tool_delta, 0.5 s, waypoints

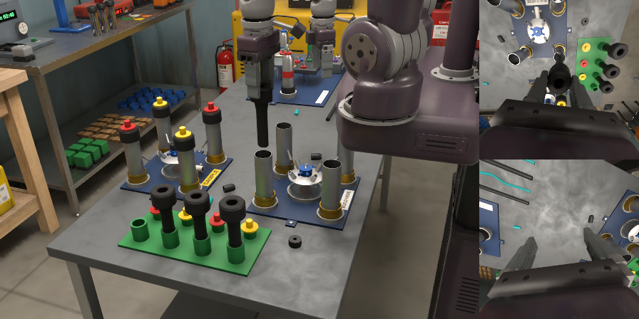R 216 450 1343, 0 100 0, 13 0 -99, 92. L 24 365 977, 0 100 0, -58 0 -82, 44. Base. Camera 681, -3 48 87, 100 6 0

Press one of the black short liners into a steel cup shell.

R500500500 L500501532500500500499 B500500500
